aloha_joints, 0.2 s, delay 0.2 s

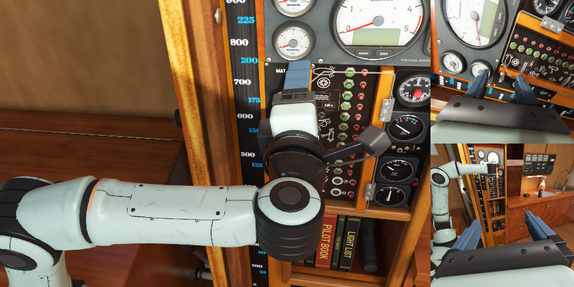R joints -43 -28 -57 95 44 88 78, 245 -287 1199, 34 94 -10, 93 -32 15, 94. L joints 99 -26 92 78 97 -85 9, 338 392 1304, 0 100 1, 15 1 -99, 58. Torso joints 253. Camera 357 -91 1639, -23 71 -66, 97 21 -11
[1.734, -0.461, 1.601, 1.362, 1.695, -1.475, 0.164, 0.61, -0.750, -0.497, -0.995, 1.652, 0.769, 1.529, 1.354, 1.00, 0.253]

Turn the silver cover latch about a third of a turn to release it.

[1.713, -0.573, 1.663, 1.323, 1.787, -1.585, 0.140, 1.00, -0.750, -0.497, -0.995, 1.652, 0.769, 1.529, 1.354, 1.00, 0.253]
